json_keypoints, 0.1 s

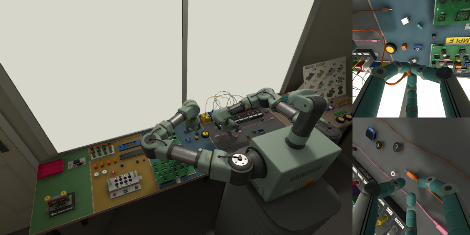R 488 -106 55, -2 -55 -83, 2 83 -55, 25, tips 0 -21 147, 18 10 147, -18 10 147. L 496 201 204, 28 -19 -94, -37 88 -29, 5, tips 0 9 144, 11 -4 145, -11 -4 145. Base. Camera -305 588 1099, 70 -25 -67, -35 -94 -2
{"right": {"points": [489.6, -39.8, 155.2, 487.3, -125.1, 67.9, 488.1, -87.4, 42.8], "thumb": [0.0, -20.6, 147.0], "index": [18.0, 10.2, 146.6], "middle": [-17.9, 10.2, 146.7]}, "left": {"points": [461.8, 224.1, 316.3, 491.3, 212.3, 199.9, 500.7, 190.2, 207.2], "thumb": [0.0, 8.6, 143.7], "index": [10.7, -3.9, 145.0], "middle": [-10.9, -4.3, 144.8]}, "base": [0.0, 0.0, 0.000]}

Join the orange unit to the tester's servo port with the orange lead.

{"right": {"points": [488.5, -47.8, 134.9, 486.8, -140.6, 55.6, 487.2, -105.6, 27.4], "thumb": [0.0, -20.7, 147.0], "index": [18.0, 10.4, 146.5], "middle": [-18.0, 10.3, 146.6]}, "left": {"points": [461.9, 224.0, 316.3, 491.7, 211.6, 200.1, 500.5, 190.9, 206.9], "thumb": [1.0, 8.2, 144.2], "index": [-10.3, -1.0, 133.0], "middle": [10.1, -1.3, 132.8]}, "base": [0.1, 0.0, 0.000]}
